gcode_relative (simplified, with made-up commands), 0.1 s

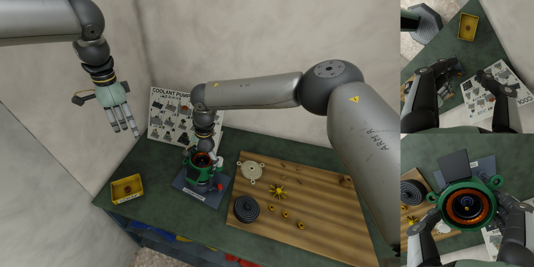R 571 -16 1027, -3 2 -100, 63 78 0, 96, tips 0 -57 145, 23 52 147, 0 57 147, -23 52 147. L 589 251 1224, -1 0 -100, 87 49 0, 35, tips 0 27 145, 23 -26 146, 0 -26 146, -23 -103 129. Base. Head -1 45. Camera 141 0 1617, 70 -1 -71, -2 -100 0

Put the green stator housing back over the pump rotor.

T1 G91 G1 X-0.8 Y0.1 Z-2.5 A0.0 B0.0 C0.0 S81.1
